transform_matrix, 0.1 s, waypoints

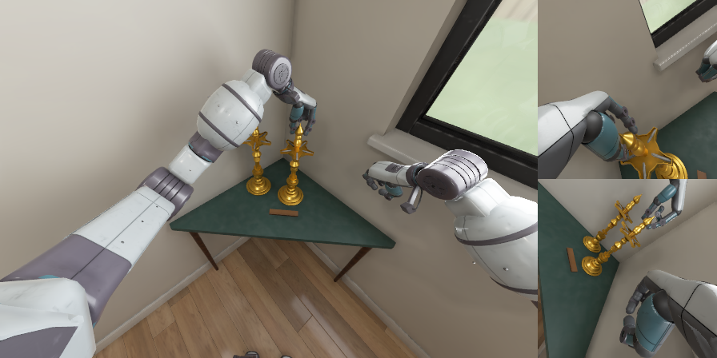R 573 -325 298, 20 -28 -94, 82 58 0, 0, tips 24 45 133, 27 71 136, 9 55 93. L 750 -46 403, 0 0 -100, -67 75 0, 4, tips 5 -39 154, 40 -73 155, 9 -55 87. Base. Head 6 48. Camera 134 8 804, 67 7 -74, 10 -100 0
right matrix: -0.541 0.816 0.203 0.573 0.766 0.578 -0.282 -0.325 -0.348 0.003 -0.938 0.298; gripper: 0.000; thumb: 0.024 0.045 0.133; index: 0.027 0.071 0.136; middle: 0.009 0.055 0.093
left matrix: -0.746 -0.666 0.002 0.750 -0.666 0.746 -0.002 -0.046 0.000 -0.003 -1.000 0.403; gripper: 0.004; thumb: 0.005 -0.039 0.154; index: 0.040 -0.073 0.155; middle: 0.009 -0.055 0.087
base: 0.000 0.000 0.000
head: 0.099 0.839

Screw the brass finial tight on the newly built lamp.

right matrix: -0.541 0.816 0.203 0.574 0.766 0.578 -0.282 -0.325 -0.347 0.003 -0.938 0.298; index: 0.026 0.071 0.136; middle: 0.008 0.055 0.092
left matrix: -0.746 -0.666 0.002 0.752 -0.666 0.746 -0.003 -0.046 0.000 -0.004 -1.000 0.401; gripper: 0.014; thumb: 0.008 -0.031 0.154; index: 0.037 -0.081 0.155
base: 0.000 0.000 -0.001
head: 0.086 0.839
